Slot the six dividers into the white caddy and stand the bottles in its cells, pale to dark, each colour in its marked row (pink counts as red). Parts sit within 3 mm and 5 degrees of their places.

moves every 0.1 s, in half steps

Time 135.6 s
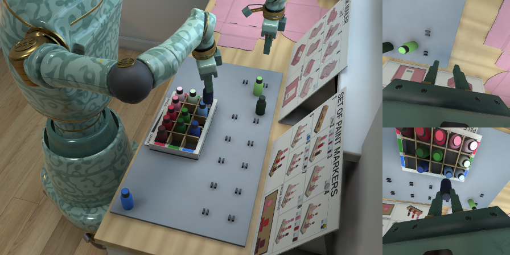C547 R511706472512599503484499599020e467644410 L565719538500600500528500596036e513660588

R457500407
R458502409498500501500
R458504409
R465514425
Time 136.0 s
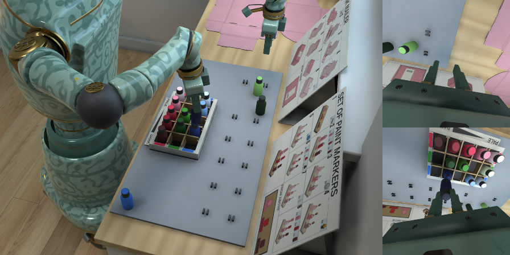C547 R502707452512599502484500599020e453646393 L565719538500600500528500596036e513660588

R478534455
R489544481
R495536493
R499522498
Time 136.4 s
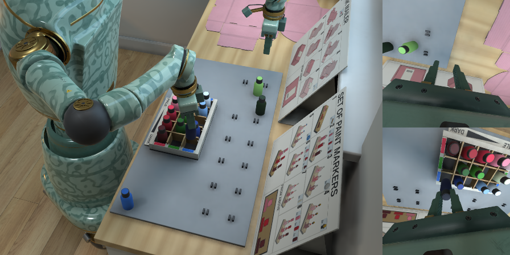C547 R499714446512599502484500599020e448651389 L565719538500600500528500596036e513660588

R500514500
hold
R498502501
hold
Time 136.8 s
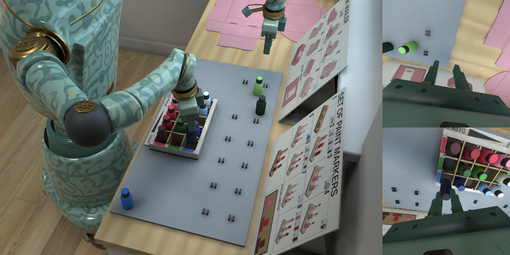C547 R499717446512599502484500599020e449652389 L565719538500600500528500596036e513660588

R498498501
hold
R498506501
R496522501
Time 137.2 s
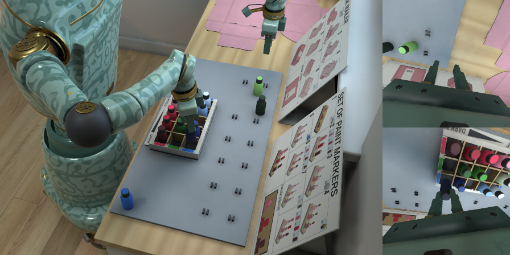C547 R499718446512599502484500599020e449652389 L565719538500600500528500596036e513660588

R495534504
R497540503
R498538501
R498528501
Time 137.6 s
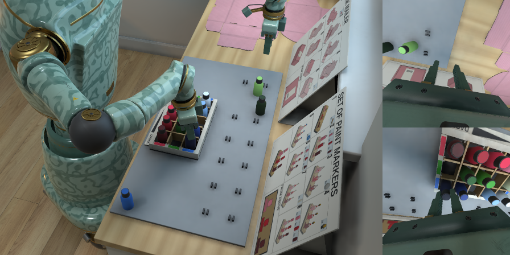C547 R499726446511599502484500599020e450657389 L565719538500600500528500596036e513660588

R498516501
R498506501
R500502500
hold
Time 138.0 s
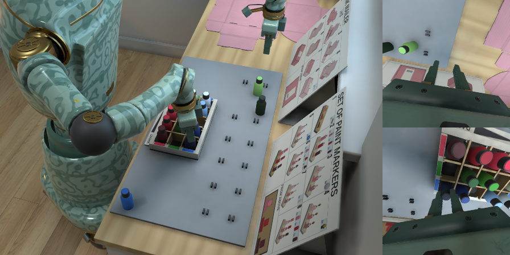C547 R499728446512599502484500599020e450659389 L565718538500600500528500596036e513660588

hold
R498498501500500500516
hold
hold
